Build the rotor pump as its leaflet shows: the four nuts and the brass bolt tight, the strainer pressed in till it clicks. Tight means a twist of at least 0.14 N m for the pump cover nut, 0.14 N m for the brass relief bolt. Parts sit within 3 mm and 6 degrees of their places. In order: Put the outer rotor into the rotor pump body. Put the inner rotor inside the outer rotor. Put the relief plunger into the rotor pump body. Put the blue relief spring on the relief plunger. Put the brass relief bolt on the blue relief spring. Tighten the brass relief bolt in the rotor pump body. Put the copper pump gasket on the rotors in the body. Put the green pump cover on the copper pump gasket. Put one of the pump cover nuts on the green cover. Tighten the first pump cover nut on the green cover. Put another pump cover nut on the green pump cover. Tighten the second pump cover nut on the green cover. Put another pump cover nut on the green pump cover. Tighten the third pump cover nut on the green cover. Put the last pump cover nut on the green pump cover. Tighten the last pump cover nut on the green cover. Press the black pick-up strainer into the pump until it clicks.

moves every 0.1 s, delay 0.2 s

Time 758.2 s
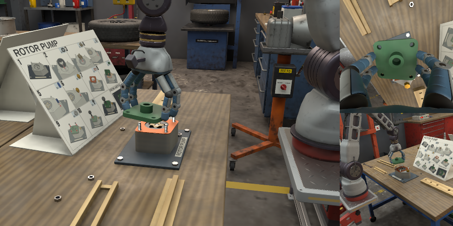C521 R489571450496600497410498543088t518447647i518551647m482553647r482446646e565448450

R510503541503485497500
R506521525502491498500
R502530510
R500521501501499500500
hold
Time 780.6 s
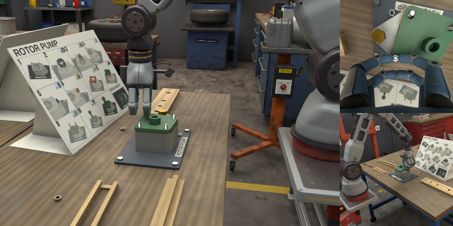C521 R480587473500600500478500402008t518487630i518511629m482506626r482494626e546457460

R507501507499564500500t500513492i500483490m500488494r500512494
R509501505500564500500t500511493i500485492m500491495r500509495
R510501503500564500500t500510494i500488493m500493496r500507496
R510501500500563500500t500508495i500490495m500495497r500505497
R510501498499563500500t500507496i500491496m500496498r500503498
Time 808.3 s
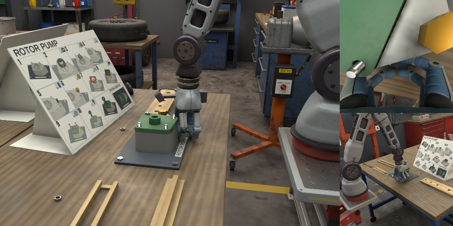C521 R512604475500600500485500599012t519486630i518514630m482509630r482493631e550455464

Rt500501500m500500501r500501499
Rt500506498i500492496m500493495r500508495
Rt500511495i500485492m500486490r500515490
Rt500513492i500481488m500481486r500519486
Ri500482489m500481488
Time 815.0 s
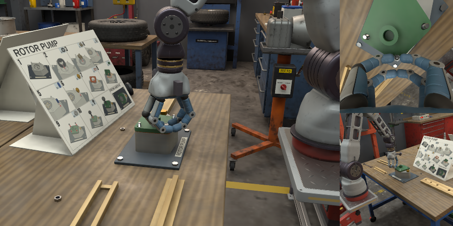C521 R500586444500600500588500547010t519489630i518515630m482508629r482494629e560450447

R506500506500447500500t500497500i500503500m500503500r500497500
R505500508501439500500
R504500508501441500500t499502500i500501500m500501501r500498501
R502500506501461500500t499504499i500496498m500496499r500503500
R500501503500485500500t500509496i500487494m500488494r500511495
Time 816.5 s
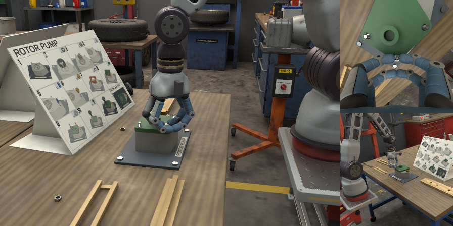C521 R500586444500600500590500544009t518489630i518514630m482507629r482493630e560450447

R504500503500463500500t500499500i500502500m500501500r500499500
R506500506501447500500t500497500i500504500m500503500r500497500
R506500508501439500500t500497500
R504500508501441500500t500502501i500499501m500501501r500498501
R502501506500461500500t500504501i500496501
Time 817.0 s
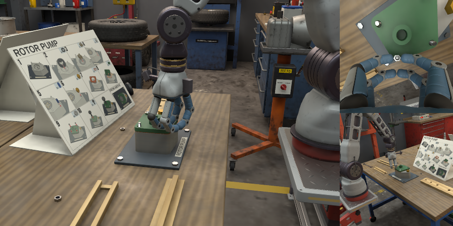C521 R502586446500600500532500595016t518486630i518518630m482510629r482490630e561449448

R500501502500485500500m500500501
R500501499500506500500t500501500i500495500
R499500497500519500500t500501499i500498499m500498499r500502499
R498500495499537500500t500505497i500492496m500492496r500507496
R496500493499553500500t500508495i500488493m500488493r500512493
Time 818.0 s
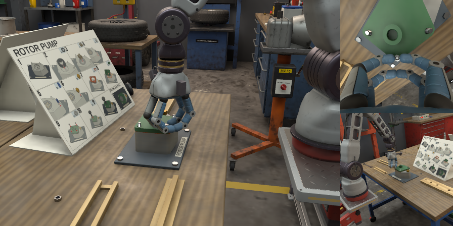C521 R500587444500600500589500545008t518490630i518514630m482506628r482494628e559450447

R503500501500481500500t500499500i500501500m500501500r500499500
R505499503500463500500t500499500i500501500m500501500r500499500
R506499506500447500500t500497500i500503500m500503500r500497500
R505500508501439500500
R504501508501441500500
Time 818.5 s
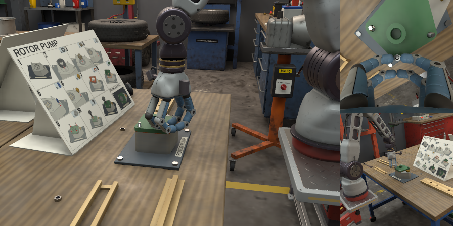C521 R502586446500600500551500586015t518486631i518517631m482509629r482491629e561449448

R502500506501461500500i500499500m500504501r500496501
R501500503500484500500m500504501
Ri500498500m500504501r500497501
Ri500498500r500498501
Rt500503500m500499501r500500501
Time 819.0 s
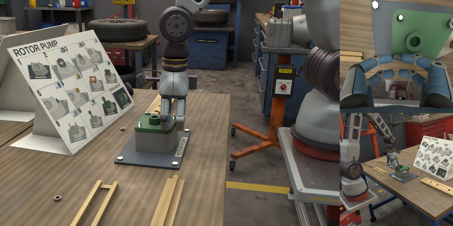C521 R502586448500600500508500600016t518485631i518517631m482514630r482486630e561449449

R499500500t500505500i500496500m500496501r500504501
R499501500500501500500i500495500
R499501498500509500500t500499500i500499500m500499500r500500499
R499500497500519500500t500504496i500491495m500493495r500507495
R498500494500537500500t500510493i500484490m500486490r500514491
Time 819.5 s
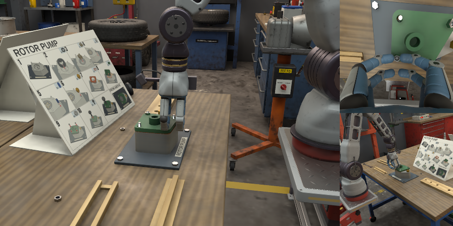C521 R502587447500600500516500599011t518488631i518515631m482511630r482489630e561449449

R496500493499553500500t500512492i500481487m500484488r500516489
R494500492499562500500t500510494i500482488m500489493r500511493
R493500493499559500500t500509496i500485492m500491496r500509496
R496500496500538500500t500503499i500495498m500497499r500503499
R499500498500514500500t500499500i500500501m500501500r500499500
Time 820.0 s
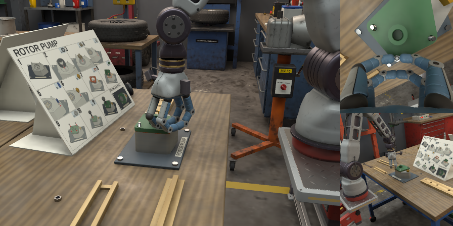C521 R500587444500600500588500548008t519490630i518514631m482506627r482494627e560450447

R501500500500494500500i500501500
R503500501500481500500t500498500m500501500r500499500
R505500504500463500500i500501499m500501500r500499500
R506500506501447500500t500498500i500502500m500502500r500498500
R505500508501439500500i500502500
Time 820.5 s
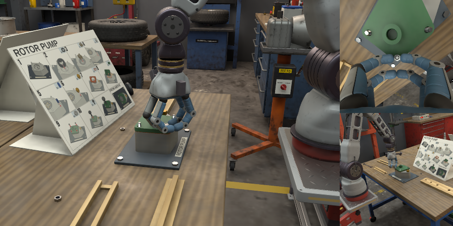C521 R501586444500600500576500566012t519488630i518516631m482508627r482492627e560450447

R504500508501441500500t500502501i500498500m500502503r500498504
R502501506500461500500t500503501i500495500
R500501502500485500500i500495500
R499501499500505500500i500499499r500501500
R499500497500519500500t500505496i500493495m500493496r500507495
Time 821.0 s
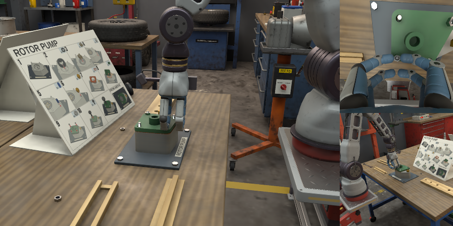C521 R502587447500600500510500600010t519489631i518515631m482510630r482490631e561449449

R498500495500538500500t500509494i500486491m500487492r500513491
R496500493499554499500t500509494i500486492
R494500492499562500500t500508495i500487493m500491495r500509495
R494500493499559500500t500506497i500490496m500494497r500506498
R496500496500538500500t500502499i500497499m500498499r500502499
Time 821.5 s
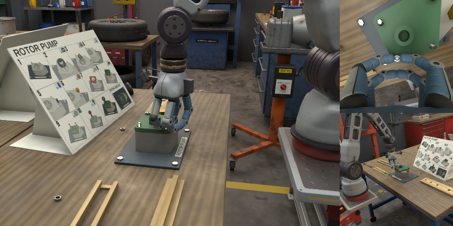C521 R501587445500600500571500571008t519490630i518514630m482506628r482495627e560450448

R499500499500514500500t500499500i500501500m500500499r500499500
R501500500500494500500t500499500m500500499
R503500501500481500500t500499500m500501500
R505500504500463500500t500499500i500501500m500501500r500499500
R506500506501447500500t500497500i500502500m500502500r500498500
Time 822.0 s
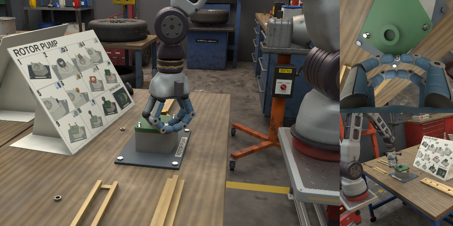C521 R500587444500600500584500554011t519488630i518516630m482507628r482493628e560450447

R505500508501439500500
R504500508501441500500t500502501i500498500m500502503r500498503
R502500506500461500500t500504501i500495500
R501501502500485500500m500501502r500499502
R500501499500506500500t500501500i500499500
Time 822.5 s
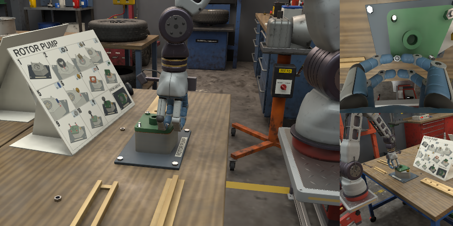C521 R502587447500600500509500600010t519489631i518515631m482510631r482490631e561449449

R499501497500519500500t500504496i500494496m500494496r500506496
R498500494500537500500t500508494i500489493m500489493r500511493
R496500493499553500500i500488493m500489493r500511493
R494500493499562500500t500507496i500489494m500492496r500508496
R493500494499559500500t500505497i500492496m500494497r500506497
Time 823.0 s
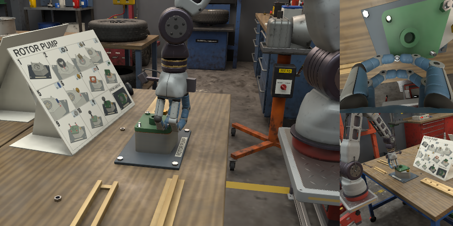C521 R501587445500600500562500578008t519490630i518514630m482506628r482494628e561449448

R496500496500539500500t500502499i500497499m500498499r500502499
R499500498500514500500t500499500i500501500m500500499r500500499
R501500500500494500500m500501500r500499500
R503500502500481500500t500499500i500501500m500501500r500499500
R505500504500463500500i500501500m500501500r500499500
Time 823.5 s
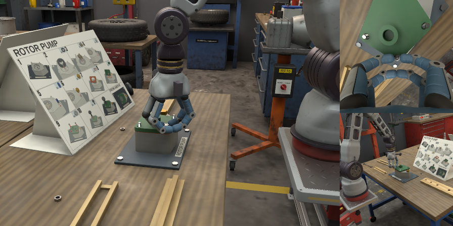C521 R500587444500600500587500550011t519488630i518515630m482507628r482493628e559450447

R506500506500447500500t500498500i500503500m500502500r500498500
R505500508501439500500t500498500
R504500508501441500500t499500500i500498500m500502502r500498502
R502500505501461500500t500501500i500496500m500501502
R501500502500485500500r500499502
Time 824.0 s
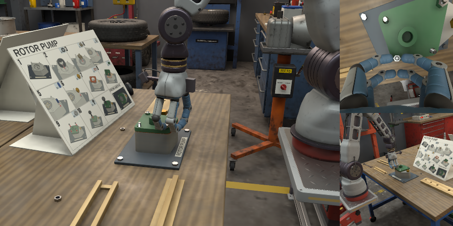C521 R502587447500600500522500598015t519486630i518517630m482509629r482491629e561449448

R500501499500506500500
R499501497500519500500t500504498i500494497m500494497r500506497
R497500494500537500500t500508496i500488494m500488493r500512493
R496500493499553500500t500511494i500484490m500485490r500515490
R494500492499562500500t500509495i500485492m500489493r500511493
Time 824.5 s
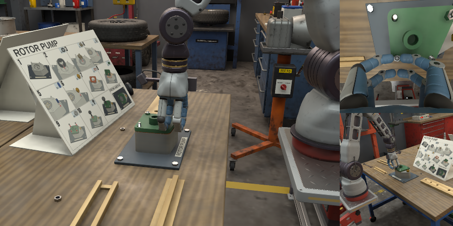C521 R502587446500600500544500590009t519489630i518514630m482506628r482494628e561449448

R494500493499559500500t500507496i500488494m500491495r500509495
R496500496500539500500t500502499i500496499m500497499r500503499
R499500499500514500500t500499500i500501500m500501500r500499500
R501500500500494500500t500499500
R502500501500485500500t500499500i500501500m500501500r500499500
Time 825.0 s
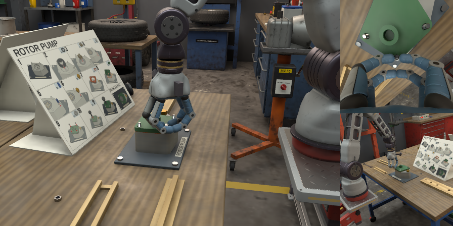C521 R500587444500600500590500544010t519488630i518515630m482507629r482493629e559450447

R502500501500488500500t500499500i500501500m500501500r500499500
Rt500497500i500502500m500502500r500498500
Ri500502500
Rm500503500r500497500
R500500501500496500500m500505501r500495501
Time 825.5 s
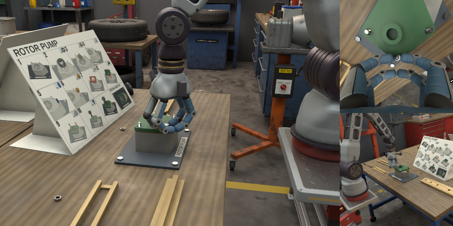C521 R500587444500600500583500556015t519486630i518517630m482509629r482491629e560450447

R503499503500475500500i500499500r500495501
R505499505500452500500i500498500m500504501r500496501
R505500508501439500500m500502501r500498501
R503501508501441500500t500502500m500499501r500501501
R502501506501461500500t500505501i500500501m500496501r500504501
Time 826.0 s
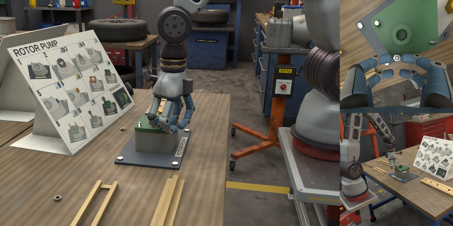C521 R502587447500600500531500595015t519485630i518516630m482514630r482486630e561449448

R501500502500485500500t500502500i500497499m500498499r500502499
R500500499500506500500t500506496i500488494m500490494r500510494
R499500497500520500500t500511492i500480488m500483488r500517488
R498500494500538500500t500514490i500477485m500481486r500520486
R496500492499553500500t499513492i500479486m500486491r500514491
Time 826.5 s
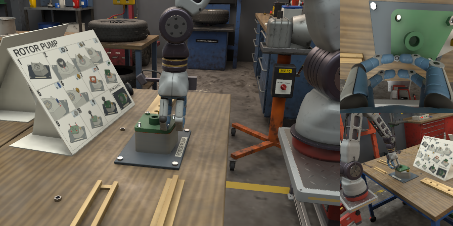C521 R502587447500600500521500598008t519489629i518514630m482506626r482494626e561449448

R494500492499561500500i500479487m500487493r500514492
R493500493499559500500t500509494i500484491m500490495r500510495
R496500496500538500500t500503498i500494497m500497498r500504498
R499500498500514500500t501499500i500499500m500500499r500500499
R501500500500494500500i500501500m500501499r500499499
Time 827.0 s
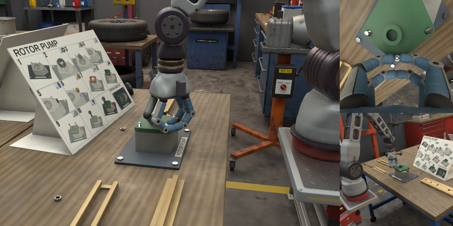C521 R500587444500600500589500545008t519490630i518513630m482506627r482494627e559450447

R502500501500481500500t500499500r500499499
R504500504500463500500t500498500i500501500m500501500
R506500506500447500500t500498500i500501500m500501500r500499500
R505500508501439500500i500501499
R504501508501441500500t499502501i500500499m500503504r500497504
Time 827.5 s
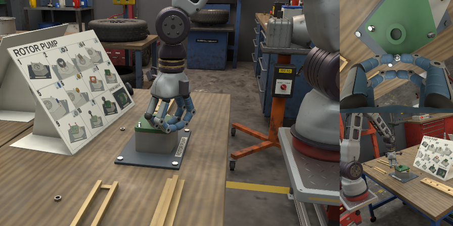C521 R502587446500600500551500586013t519487630i518516631m482508626r482492627e560449448

R502501506500461500500t499503500i500496499m500502503r500499503
R501501502500485500500t500507497i500489495m500494498r500506498
R500500499500505500500t500511493i500482490m500485491r500515490
R499500497500519500500t500511493m500486491r500514491
R498500494500538500500t500510495i500484492m500489494r500512494
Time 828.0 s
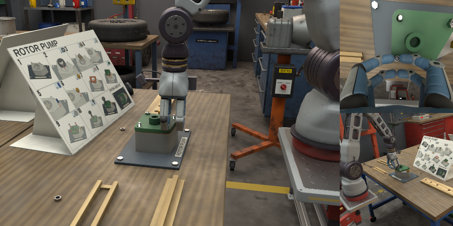C521 R502587447500600500515500599008t518490630i518514629m482506627r482494627e561449449

R496500492500553500500t500509495i500485492m500491495r500509495
R494500492499561500500t500507496i500487494m500493497r500508496
R494501494499559500500t500505497i500491496m500495498r500505498
R496501496499539500500t500502499i500497499m500498499r500502499
R499500498500514500500t500499500i500501500m500500499r500500499
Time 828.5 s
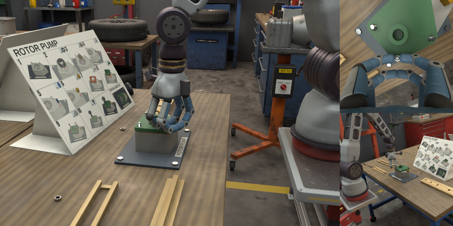C521 R500587444500600500583500555008t518490630i518514630m482506628r482495628e560450447

R502500500500494500500m500500499r500500499
R503500501500481500500t500499500i500501500m500501500r500499500
R505500504500463500500i500501500m500501500r500499500
R506500506501447500500t500497500i500503500m500503500r500497500
R505500508501439500500i500504500
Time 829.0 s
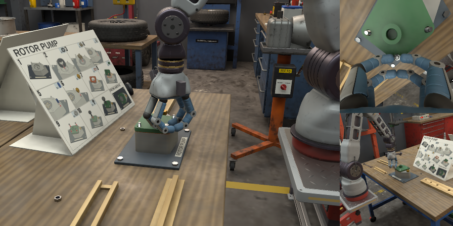C521 R501587445500600500568500573012t518488630i518516630m482508628r482493628e560450447

R504501508501441500500t500501500i500499500m500502503r500498502
R502501506500461500500t500501500i500496500
R501501502500485500500m500500502
R499500499500506500500i500495500r500500501
R499500497500519500500t500503499i500497498m500497498r500503499
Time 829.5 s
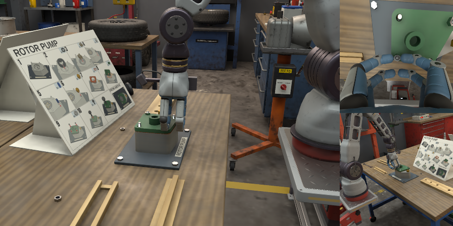C521 R502587447500600500509500600012t518487630i518515631m482510631r482490630e561449449

R498500495499537500500t500507496i500491494m500490494r500509494
R496500492499553500500t500511494i500485491m500485491r500515491
R494500492499562500500r500512492
R493500493500559500500t500507496i500489494m500492495r500508495
R496500496500539500500t500502498i500496498m500497498r500503498
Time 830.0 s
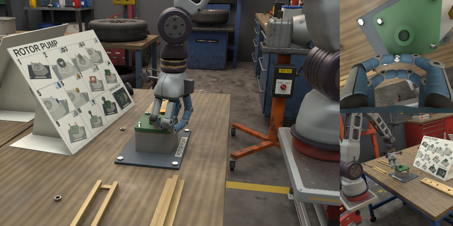C521 R501587445500600500571500571008t518490630i518514630m482506628r482494628e560450448

R499500499500514500500t500499500i500500499m500501500r500499500
R502500501500494500500t500498500i500501500
R503500501500481500500m500501500r500499500
R505500503500463500500t500498500i500501500m500501500r500499500
R506500506500447500500t500498500i500502500m500502500r500498500
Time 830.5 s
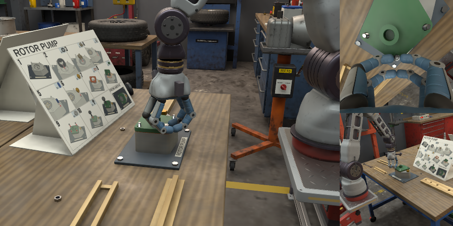C521 R500587444500600500584500554011t518488630i518515630m482507628r482493628e560450447

R505500508501439500500i500502500
R503500508501441500500i500502500
R502500506501461500500i500501500
R501500503500484500500m500502500r500498500
Ri500499500m500504501r500496501
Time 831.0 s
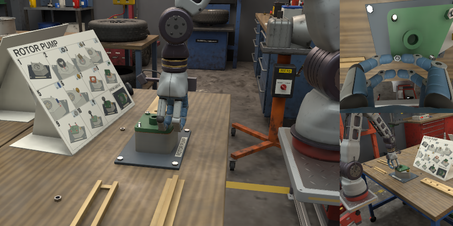C521 R502587447500600500511500599016t518486630i518517630m482509628r482491628e561449448

Rm500505502r500495502
Rt500502501i500499501m500500502r500500502
Rt500504501i500496501m500498501r500503501
R499501499500501500500
R499501498500508500500i500495500m500498500r500502500
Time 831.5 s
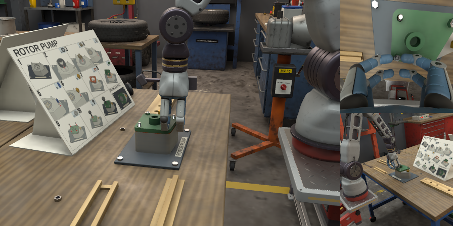C521 R502587448500600500508500600011t518488631i518515631m482511630r482489630e561449449

R499500497500519500500t500502498i500496497m500496498r500503498
R498500495500538500500t500506495i500488493m500490494r500510494
R496500493499553500500t500510493i500483489m500485490r500515490
R494500492499561500500t500509494i500485491m500489493r500511493
R493500493499559500500t500507496i500488494m500492496r500508496
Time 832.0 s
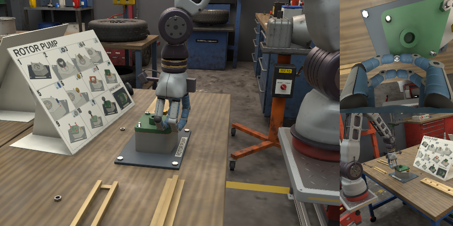C521 R501587446500600500553500585008t518490630i518514630m482506628r482494628e560450448

R495500496500539500500t500502499i500496498m500497499r500503499
R499500498500514500500t500499500i500501500m500501500r500499500
R502499500500494500500t500499500
R503499502500481500500t500499500i500501500m500501500
R504500504500463500500t500499500i500501500m500501500r500499500
